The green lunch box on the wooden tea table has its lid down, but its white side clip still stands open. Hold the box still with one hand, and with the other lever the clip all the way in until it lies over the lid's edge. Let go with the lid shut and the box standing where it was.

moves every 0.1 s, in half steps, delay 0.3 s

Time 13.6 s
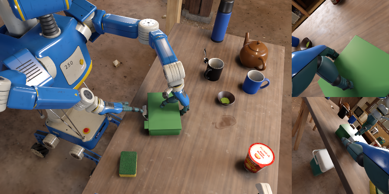C550 R468728410510600502597490521032t556604574i526640602m503662587e387631365 L529719417458590507411457513077t515501624i521409626m504408625e503673497

Rm501493510 Lm500499500
R500506504500498509500m501492511 Li500508501
R498490504500496509500m502492510e511474522 Li500508500
R499472502499496506500m502492510 L499498502
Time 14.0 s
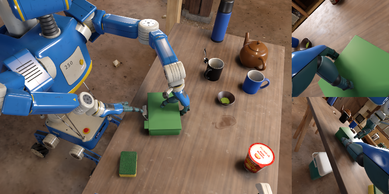C550 R469728409512599503596487526031t556604574i526640601m503659593e385632364 L529720417458590507411457514078t515501624i521409626m504406625e503674497

R494482503500496504500m501493509 Li500507500
R488504505m500497504 Li500503500
R494520503m500502498 L496498503i500499500
R506522501m500501498 L495498502i500497500
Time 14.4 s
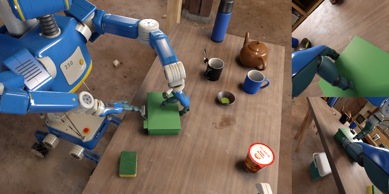C550 R469724409512599504595488528027t556604574i527641601m505651604e383629366 L529720417457590508411456515076t515501624i521414626m504406625e503673497

R511516501m499502498 Li500497500
Rm498500500 L497500501499500502500i500499501
L497502501i500501501
Rm497498502
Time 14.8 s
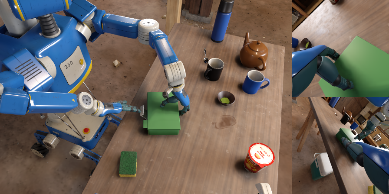C550 R468727409512599504595488529028t556604574i527641601m506654601e384633363 L528719417457590508411457515079t515501624i521408625m504406625e503673497

R502504501
R495502502499500506500m496497503 L499502502500502500500
R478498502497496510500m496497504e497476519 L502506501500506500500
R468502501496492512500e493476517 L503508504499506502500
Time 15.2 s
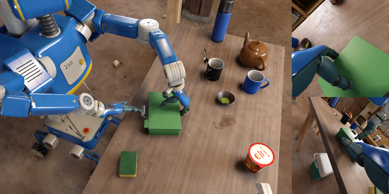C550 R469728409512599504595487529029t556604574i527641601m506655600e385633363 L528719417457590507411457515081t515501624i521405626m504406625e503673498

R470516500497494510500e500492504 L500506504
R484530501497496505500m501501499e513516489 L498504504t499498500
R499536502499498502500m502501498e517536477 L497504501i500501499
R511530501501500498500e517540475 Lt499496500
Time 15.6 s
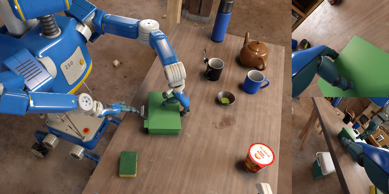C550 R463729409506600503594493533028t556604574i527641601m502652604e383631364 L529720417457590508412456517081t516503624i521407626m504406625e503674498

R519516503503502495500e518532482 Lt499495501
R522500505501504494500e514518491
R520486506500506496500 L498502504t500495501i500499500
R517472507502506496500 Lt500494501
